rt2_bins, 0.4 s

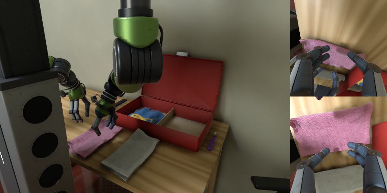R 192 35 67, 7 23 -97, 100 4 8, 44, tips 0 -31 146, 12 30 147, -12 30 147. L 186 169 81, -1 -23 -97, 94 34 -9, 44, tips 0 31 145, 12 -30 147, -12 -30 147. Base. Camera -294 -544 527, 74 56 -39, 61 -79 2

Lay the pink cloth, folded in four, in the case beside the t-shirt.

0 127 132 121 127 132 137 165 128 128 128 128 128 128 128 128 128 124 112 113 127 122 96 165 128 128 128 128 128 128 128 128 128 128 128 128
